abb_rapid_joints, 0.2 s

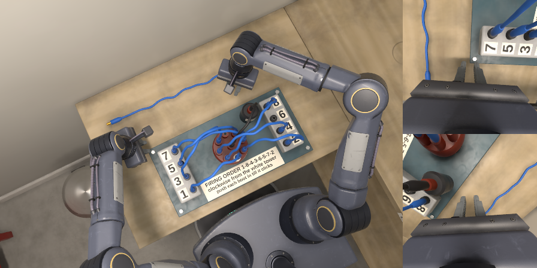R joints 13 51 42 73 -38 81 -101, 532 -111 87, -16 17 -97, 72 70 0, 19. L joints 20 31 21 92 -16 60 -86, 490 222 78, -1 -28 -96, -100 4 0, 19. Torso joints 513. Base. Camera 296 116 1138, 14 -7 -99, -44 -90 0
T_ROB_R: MoveAbsJ [12.6,51.1,41.7,73.2,-38.0,81.1,-100.6], vmax, fine, tool0;
T_ROB_R: g_MoveTo 18.6;
T_ROB_L: MoveAbsJ [20.1,30.7,20.6,92.2,-16.4,60.1,-85.9], vmax, fine, tool0;
T_ROB_L: g_MoveTo 18.6;
Set_torso [513.3];
Set_base [0.0,0.0,0.0];

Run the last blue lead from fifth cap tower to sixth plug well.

T_ROB_R: MoveAbsJ [11.3,48.6,38.5,75.5,-41.8,77.1,-94.0], vmax, fine, tool0;
T_ROB_L: MoveAbsJ [14.0,33.4,17.0,87.9,-23.5,62.1,-80.4], vmax, fine, tool0;
Set_base [-0.2,-0.1,0.0];
